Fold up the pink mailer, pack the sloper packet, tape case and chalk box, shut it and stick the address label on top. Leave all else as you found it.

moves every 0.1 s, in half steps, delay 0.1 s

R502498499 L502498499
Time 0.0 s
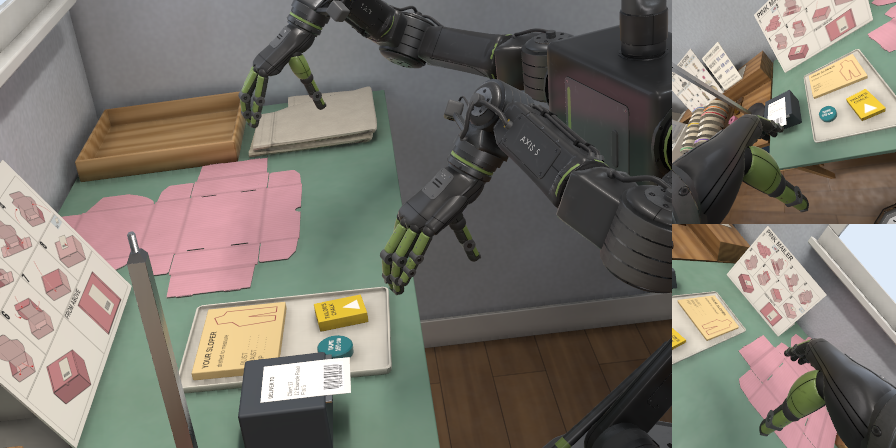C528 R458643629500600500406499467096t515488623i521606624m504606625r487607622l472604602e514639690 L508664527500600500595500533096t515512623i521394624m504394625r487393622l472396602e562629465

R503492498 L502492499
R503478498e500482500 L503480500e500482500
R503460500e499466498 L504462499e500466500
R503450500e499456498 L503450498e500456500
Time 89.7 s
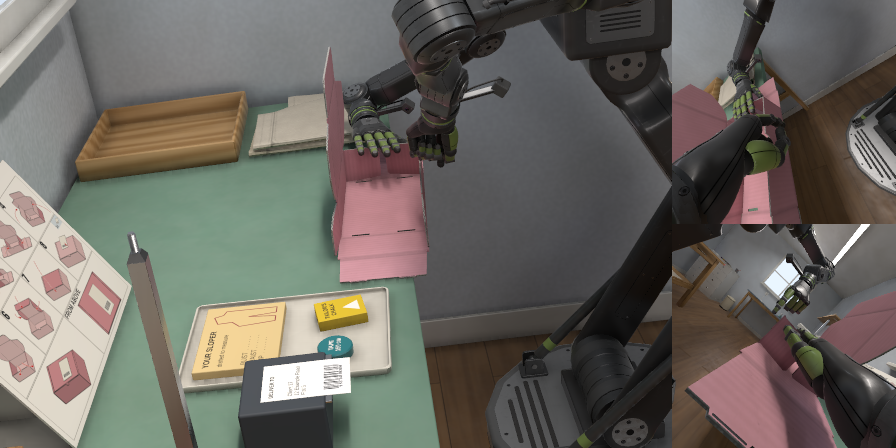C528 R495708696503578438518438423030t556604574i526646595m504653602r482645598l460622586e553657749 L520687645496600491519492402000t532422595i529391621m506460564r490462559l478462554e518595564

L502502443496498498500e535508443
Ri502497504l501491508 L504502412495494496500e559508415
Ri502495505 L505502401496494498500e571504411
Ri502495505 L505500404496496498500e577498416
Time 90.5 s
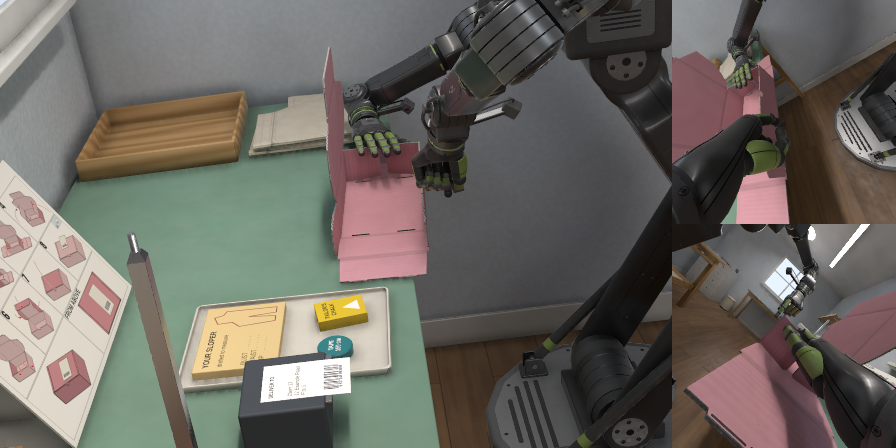C528 R495708696503578438518439423029t556604574i527643597m504653602r482645598l461622586e553657749 L521688614501599486524486404000t532422595i529391621m506460564r490462559l478462554e543596536

Ri501497503 L498506404490488493500e587516459
L492518433490488493500e546516481
Ri501497503 L486538495e482524509
L470540533e441522527
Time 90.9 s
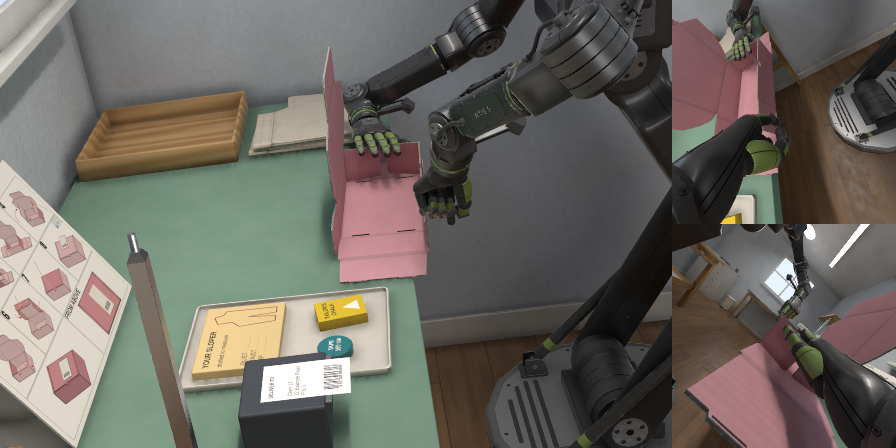C528 R495708696503579438517439423028t556604574i527641598m504653602r482645598l460622586e553657749 L521690595506598481530480407000t532422595i529391621m506460564r490462559l478462554e560599528

L446522521498500501500
L437504500500498500500
Ri502499502l500492509 L448500501500498497500
L462500513501496494500i499501501
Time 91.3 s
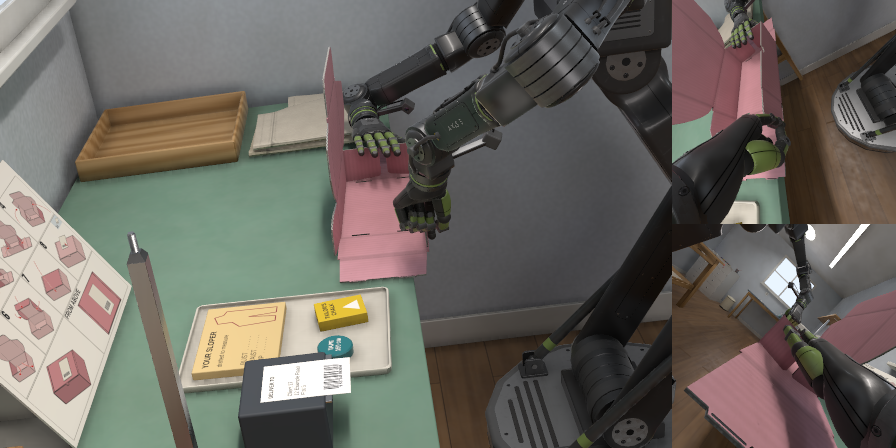C528 R495708696503578438518439423028t556604574i526641599m504653602r482645598l461622586e553657749 L511696598507598480531479407000t532422595i529391621m506460564r490462559l478462554e549602533

Ri502499502l500493508 L467498525502494493500
Ri502500500 L467494535501494492500
Ri502500500l500493508 L471492542502492489500i499498499
Ri502500500l500493508 L477490550503490488500i500497499
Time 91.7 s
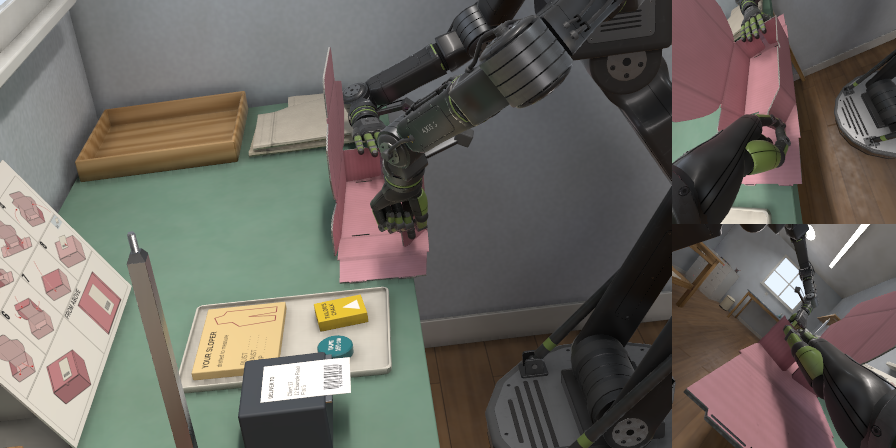C528 R495708696503578438517438423029t556604574i527643598m504653602r482645598l460623585e553657749 L504696603514597482533478408000t532422595i528393622m506460564r490462559l478462554e541603538

Rl501493508 L482488559503490488500i500496499
Rl501492509 L492488566504490485500i501496499e454502542
Rl501491510 L506492571505488484500e462500536
L525494566505488486500i501497498e473502528
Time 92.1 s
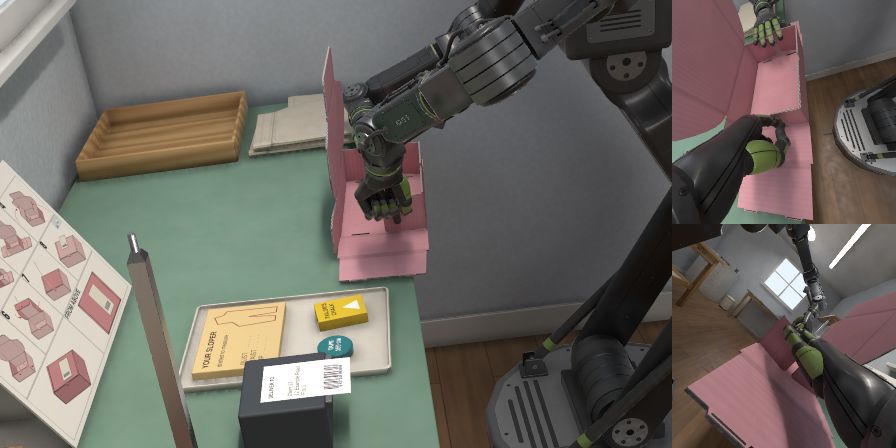C528 R495708696503578438518438423029t556604574i528644596m504653602r482645598l460625583e553657749 L501694615525596485537476410000t532422595i528391622m506460564r490462559l478462554e532604546

Ri500499501l500490510 L545496556i501497498e483498518
L546498541
Rl500491509 L526498521i501499500
Rl501491509 L494498495
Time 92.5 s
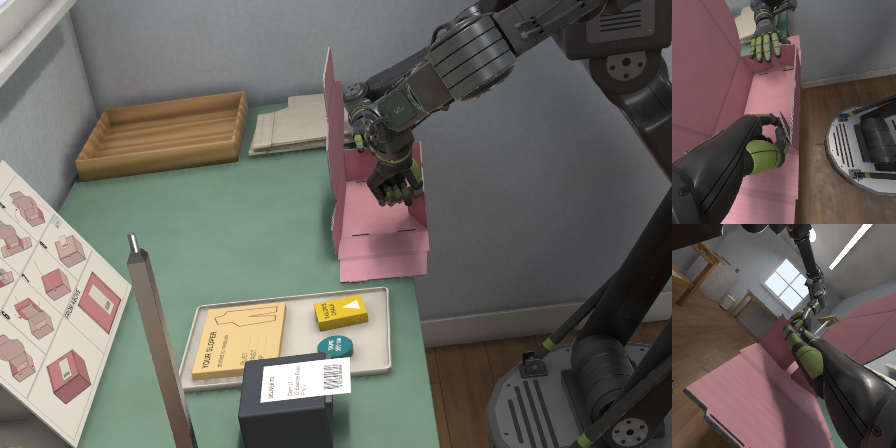C528 R495708696502578438518438423029t556604574i528644597m504653602r482645598l460624585e553657749 L508693626531594488541475412000t532422595i528388620m506460564r490462559l478462554e528604550

Ri499499502l501492508 L459498463t501500500
Rl501491509 L449494436498502501500i501501500
Rl501492508 L467488417497508510500i500502501
Ri500497503l501491508 L484488426497510512500
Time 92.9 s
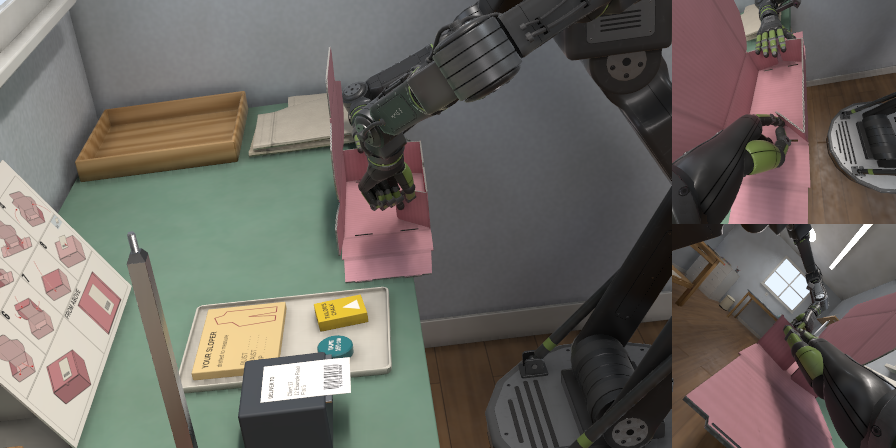C528 R495708696502578437518438424030t556604574i526645596m504653602r482645598l460623585e553657749 L503692620531594488540475412000t533422595i529388621m506460564r490462559l478462554e530604548

Ri501496504l501491508 L495492461496506508500
Rl501492507
Ri502500500l501493506
Ri502501499l501493505 L500500503500500500500
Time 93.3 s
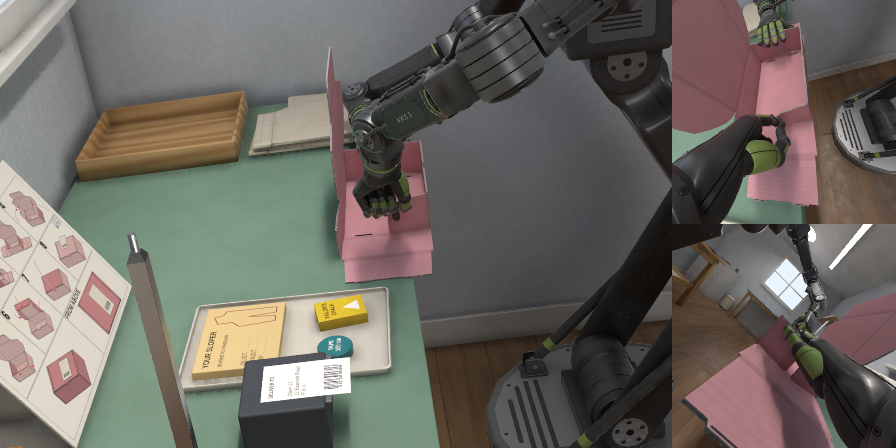C528 R495708696502578438518438423028t556604574i526642599m504653602r482645598l460623585e553657749 L500691610525596485537476410000t533422595i529390622m506460564r490462559l478462554e535603542

Ri502501499l501493506
Ri501500500l501495504
Ri502498502l500495504
Rl499496503
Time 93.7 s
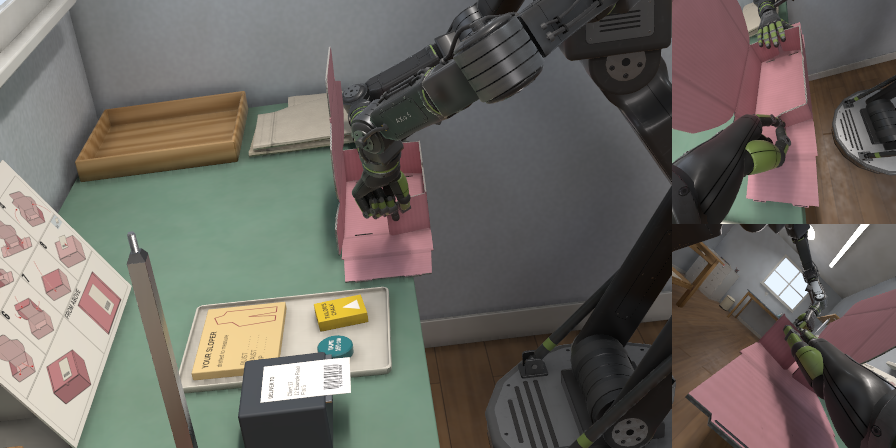C528 R495709696503578438517438423030t556604574i526645595m504653602r482645598l461623584e553657749 L500691610525596485537476410000t533422595i529390622m506460564r490462559l478462554e536603542

Ri503497503l499497503 L503492488501492502500
Rl499494506 L508482464505478504500
Rl499494507 L489480446505468504500e547482462
Ri504498502l499493508 L449488439503466498500
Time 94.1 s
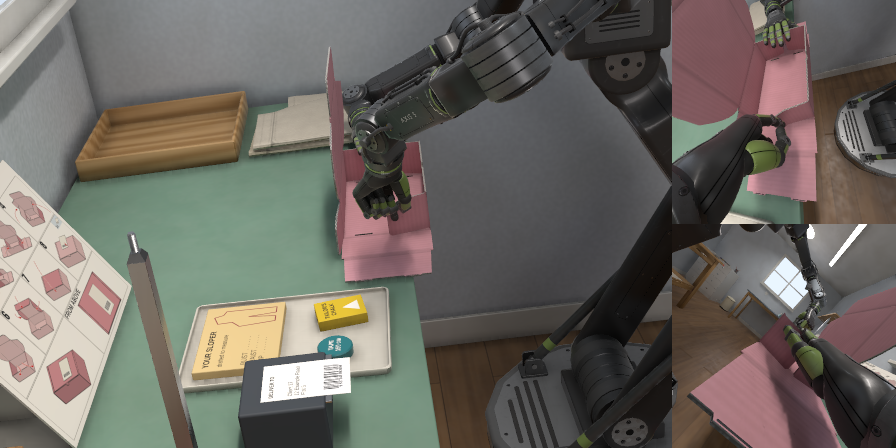C528 R495709696504579438517439423030t556604574i526644595m504653602r482645598l461624582e553657749 L501690607524596488544478413000t533422595i529390622m506460564r490462559l478462554e540602539

Rl499494508 L418496444503468490500
Ri504499502 L406500458502472489500
Ri503497504 L404506482498476491500
Ri502498503 L403512511498478494500e436518558
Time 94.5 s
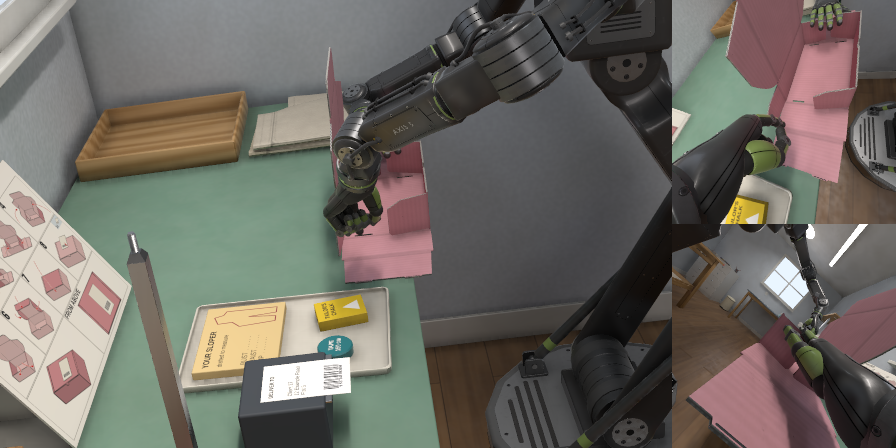C528 R495709696504579438517439423030t556604574i528645595m504653602r482645598l460624583e553657749 L486688596531595498563478425000t533422595i529390622m506460564r490462559l478462554e540602539

Ri502496505 L429524536500484497500e442520559
R508518501i501496505 L477540553
Rl500492508 L529542541
Ri501496505 L560520510
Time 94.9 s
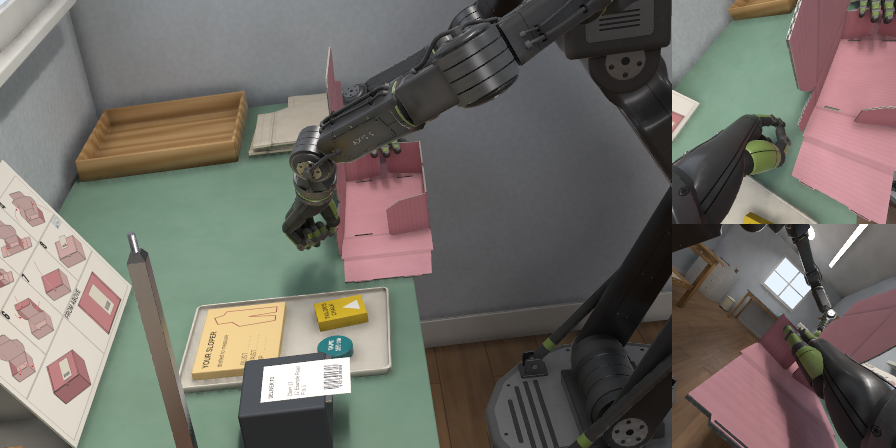C528 R495709696504578438517438423030t556604574i527644596m504653602r482645598l460624584e553657748 L472693602534594502570476433000t533422595i529390622m506460564r490462559l478462554e529607550

Ri502496505l499492509 L565502493500498503500
Rl499492509 L556498501500494503500
L545498516498492501500i500501500e507478490
Ri503497503l499492508 L543496530498490501500e504476492
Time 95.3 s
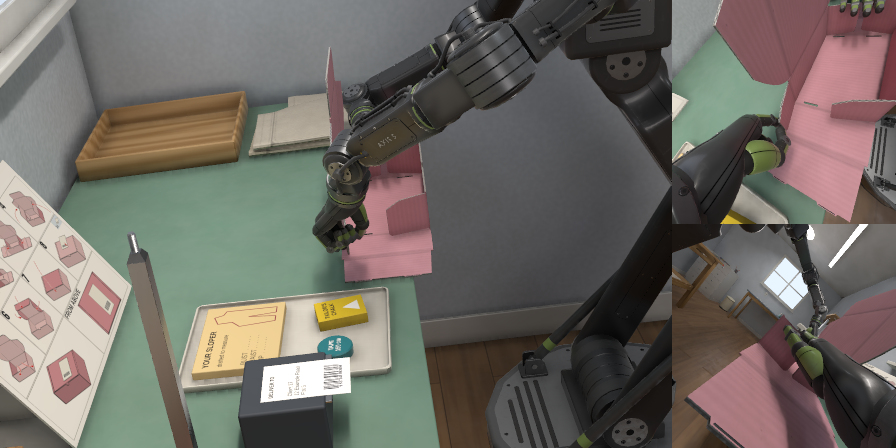C528 R495708696504578438517438423029t556604574i526644597m504653602r482645598l460623585e553657749 L484696603533594501572476434000t533422595i529389621m506460564r490462559l478462554e534605544

L543492540498488504500i501500500e505490494
L543490547498486504500i501500500e503502498
Ri504497503 L539486558498482504500
L535488569497480502500i501500499
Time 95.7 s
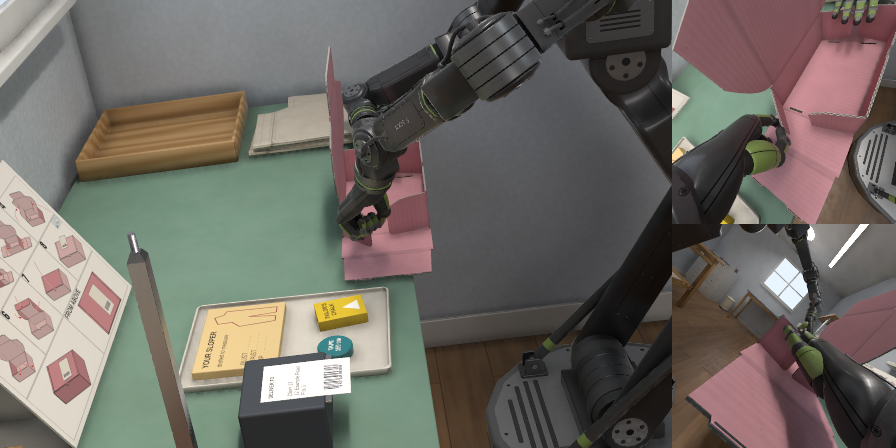C528 R495708696503578438517438423029t556604574i526643598m504653602r482645598l460623585e553657749 L493695610530595502578477442000t533422595i528390622m506460564r490462559l478462554e535602543

Ri503498503 L524486577496478505500
Ri503498502l500493508 L508492580495476506500i502499499
Ri503498503 L487494575496480505500i502500500
Ri503498502 L464496565i502498500e455512557
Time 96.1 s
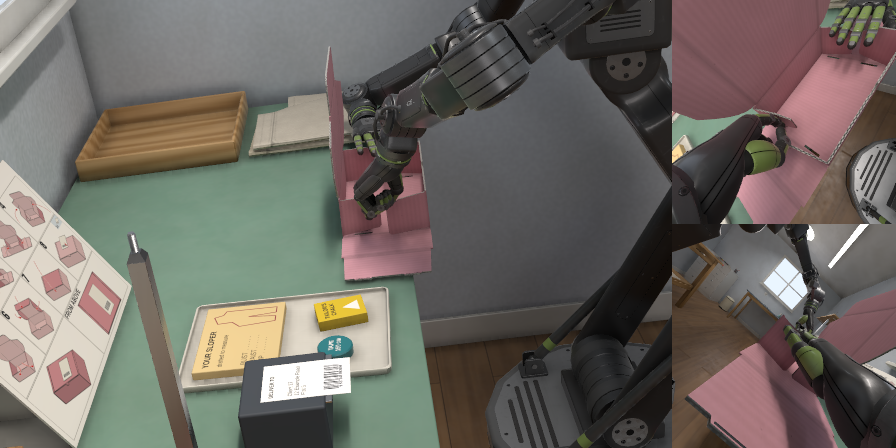C528 R495708696503578438517438423030t556604574i527644596m504653602r482645598l460623585e553657749 L497694625526596503587478456000t533422595i528391621m506460564r490462559l478462554e531607548

Ri503498502 L463498543e465500544
Ri503494506l500491509 L479498518e483498523
Ri503493507l500491509 L509498488i500499499
Ri503497503 L542496456
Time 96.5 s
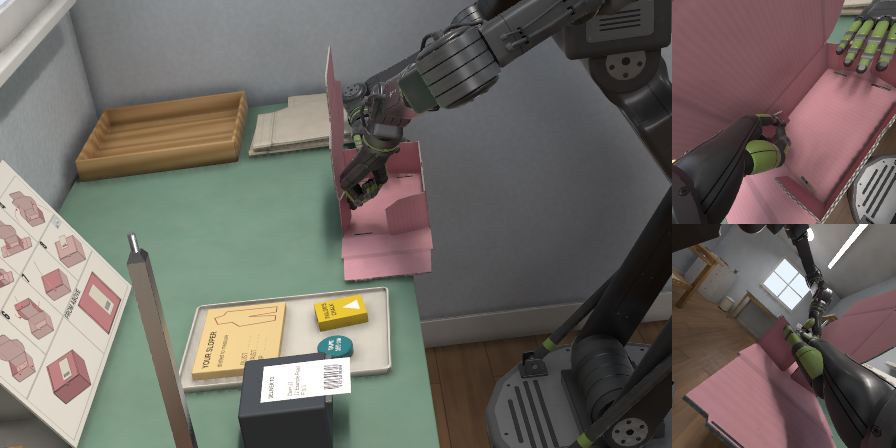C528 R495708696504578437517438424029t556604574i526644597m504653602r482645598l460623585e553657749 L491693635525597504589478460000t533422595i530390621m506460564r490462559l478462554e524609557

L543492425502504499500i499499499
Ri504498501l499493506 L519488406503516498500i499500500
Ri504498501 L497484407504524499500e549452445
Ri504498500l499494505 L493480428505526506500
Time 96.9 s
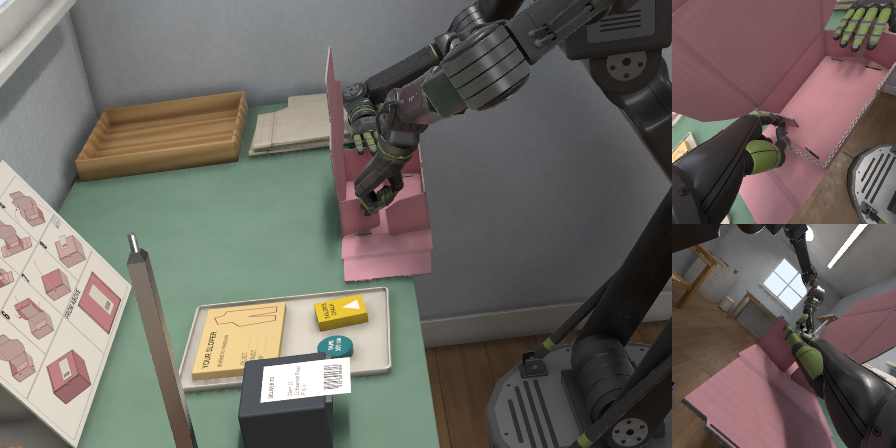C528 R495708696504578437517438423029t556604574i526643598m504653602r482645598l461621587e552657749 L498692621526597504587478455000t533422595i529390621m506460564r490462559l478462554e533605545

Ri504498500 L495478444503528510500
Ri504497501l498496504 L497480447501528512500e543484467
Ri504494504 L495480446504528512500e547492467
Ri504496502l498496505e500500500 L492478446504530512500e544494472
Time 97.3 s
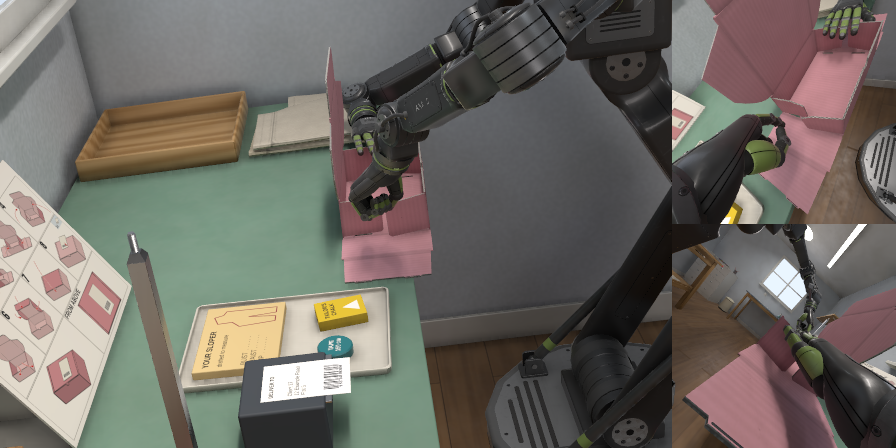C528 R495708696504578438516438423030t556604574i527644596m504653602r482645598l461621586e552657749 L496688607520598502577485438000t533422595i529390621m506460564r490462559l478462554e543599537

Ri503500498l499494507 L489476443504530512500
Ri502503496 L489478443506528511500
Ri501504495l501493508 L492484456504522509500
Ri500504496l501492509 L497490480
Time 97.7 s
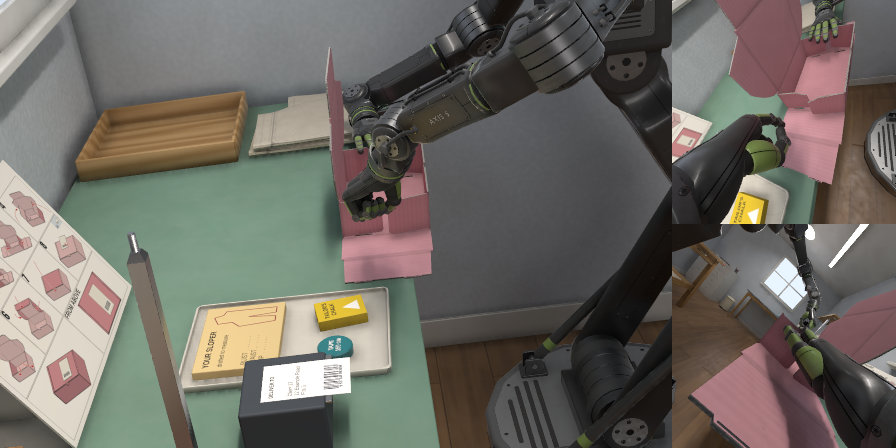C528 R495709696503578438517438423029t556604574i530642595m504653602r482645598l459625583e553657749 L494683595512599503563494423000t533422595i529390621m506460564r490462559l478462554e552598531

Ri499499502 L500498497500504500500
Ri498497505l502491509
Rl502491509
Ri498497504l502491509
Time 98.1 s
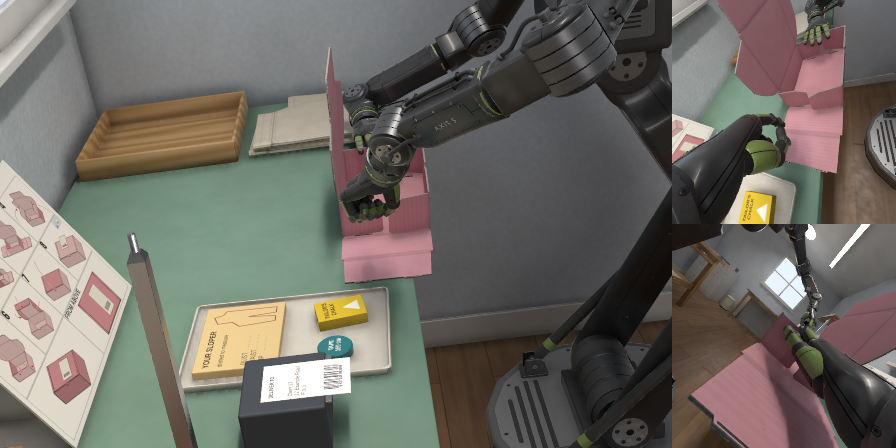C528 R495709696503578438517439423030t556604574i529645594m504653602r482645598l459624584e553657749 L493682592511599503559497419000t533422595i529390621m506460564r490462559l478462554e554599530

L501498502
Ri499498503l501493508
Ri500500501 L502498509
Ri501499501 L503496543496498498500
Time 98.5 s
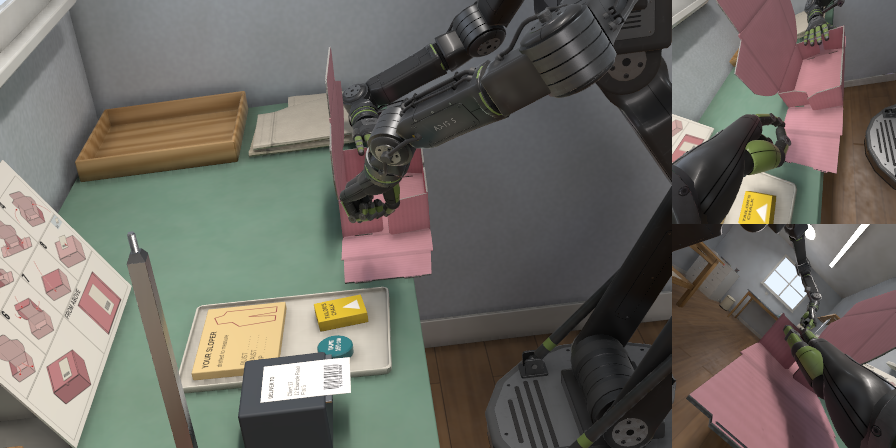C528 R495709696503579438517439423029t556604574i526643596m504653602r482645598l460623585e553657749 L493682592511599503559496419000t533422595i529390621m506460564r490462559l478462554e554599530

Ri501498503l501491509 L503496583495494496500
Ri502497504 L502494602495492496500e430486540
Rl501491509 L504496602495494496500e428486547
Rl501491509 L505504599496494495500
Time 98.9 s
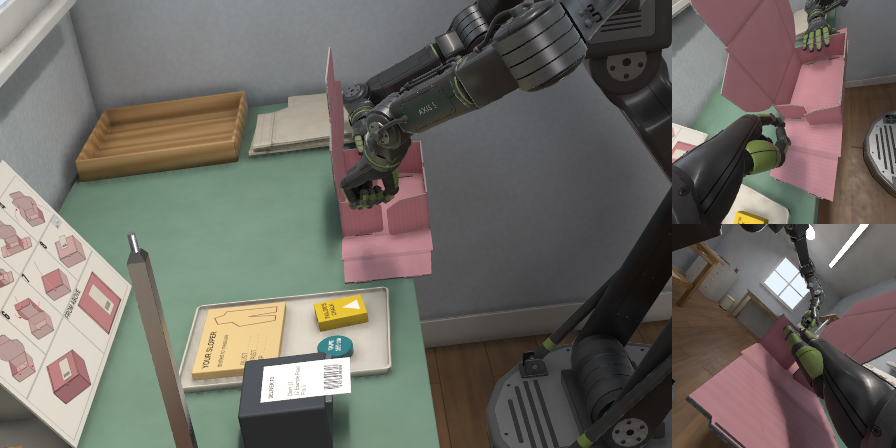C528 R495708696503578438517438423029t556604574i526644596m504653602r482645598l460622585e553657749 L494682606513599500562492422000t533422595i529390621m506460564r490462559l478462554e544597535

Rl501491509 L506518591
L504534555
Ri503498503 L500544513
L498532471
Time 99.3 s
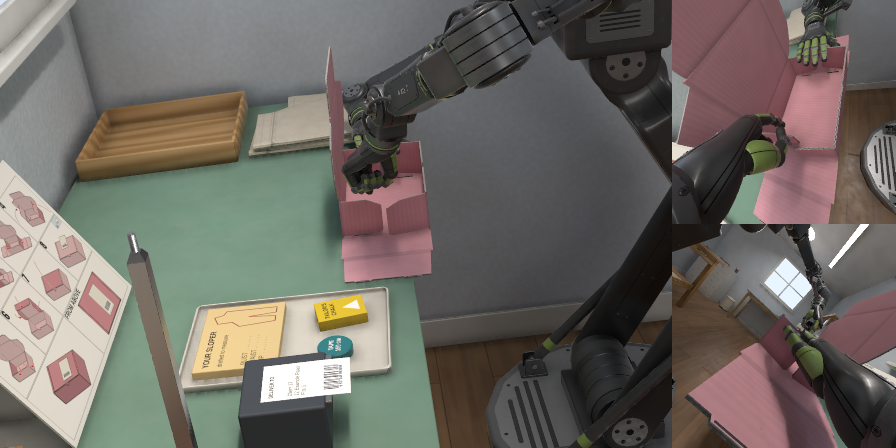C528 R495708696503578438517438423029t556604574i526643597m504653602r482645598l461622586e553657749 L494686623515599498564489424000t533422595i529390621m506460564r490462559l478462554e532600545

L499506448e522486479
Ri503495505l500492508 L499470466
Ri503494506 L502446489i499501501
Rl499493508 L507454470500506503500
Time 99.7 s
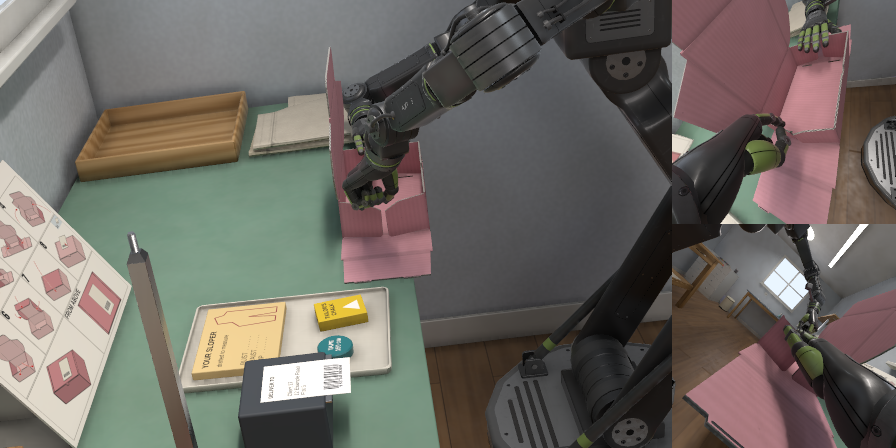C528 R495708696504578438517438423029t556604574i526644597m504653602r482645598l461621587e552656749 L494688616515599499564490424000t533422595i529390621m506460564r490462559l478462554e535598542

Ri503499501l499493508 L511476432502510506500
Ri503500500l499492508 L514488409505512506500
Ri503501499l500490511 L512490410506514508500
Rl500489511 L506494445
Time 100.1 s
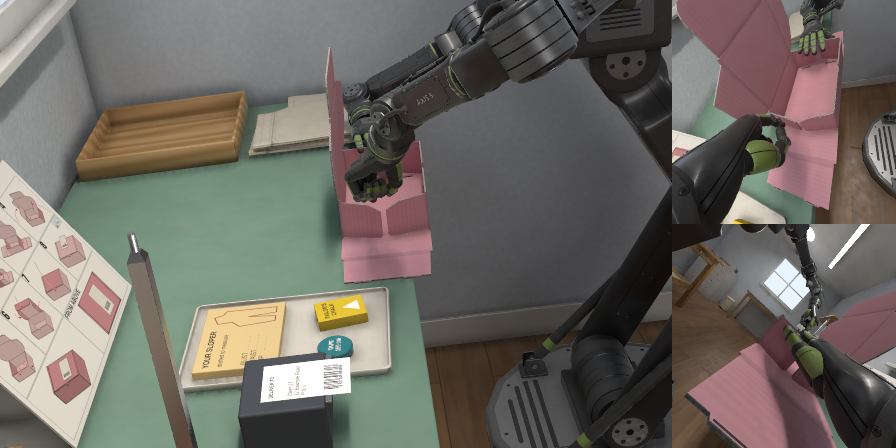C528 R495708696503578438518438423028t556604574i528642599m504653602r482645598l460624584e553656749 L496681604511599500559493420000t533422595i529390622m506460564r490462559l478462554e547595534

Ri501501499l500488511 L503498480
Rl501493507 L498500501
Ri500499501l501492507
Rl501494506
